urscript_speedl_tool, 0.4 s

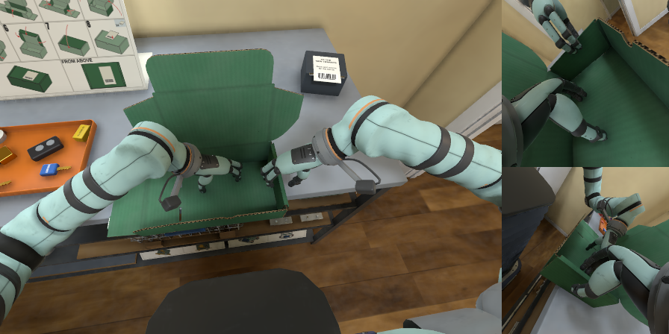R 75 416 206, -10 100 0, -100 -10 0, 30, tips 13 18 105, 18 61 105, 3 61 105. L -59 470 229, 0 100 1, -91 1 -40, 69, tips 12 3 104, 17 -80 105, 3 -78 104. Base. Head -8 50. Camera 1303, 2 86 50, 100 -2 0

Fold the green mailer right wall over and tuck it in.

speedl(in_tool([-0.038, -0.031, -0.066, 0.25, 0.01, -0.26]), a=5) # right
rq_move(159) # right
set_thumb([0.000, 0.000, 0.000]) # right
set_index([0.000, 0.000, 0.000]) # right
set_middle([0.000, 0.000, 0.000]) # right
speedl(in_tool([0.000, 0.000, 0.000, 0.00, 0.00, 0.00]), a=5) # left
rq_move(38) # left
set_thumb([0.000, 0.000, 0.000]) # left
set_index([0.000, 0.000, 0.000]) # left
set_middle([0.000, 0.000, 0.000]) # left
set_base([0.000, 0.000, 0.000])
set_head([0.00, 0.00])
